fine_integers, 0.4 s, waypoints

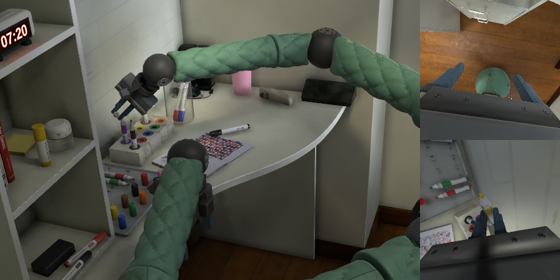R 1034 -153 950, 70 5 -71, 71 4 70, 15. L 613 188 866, 0 0 -100, 0 -100 0, 110. Base. Camera 9 1191 1768, 42 -77 -49, -89 -45 -7
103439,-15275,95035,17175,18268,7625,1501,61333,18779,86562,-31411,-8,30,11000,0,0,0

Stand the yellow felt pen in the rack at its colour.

104304,-24986,95694,23367,11951,10482,2,61344,18730,86539,-31400,-8,18,11000,-4,2,6
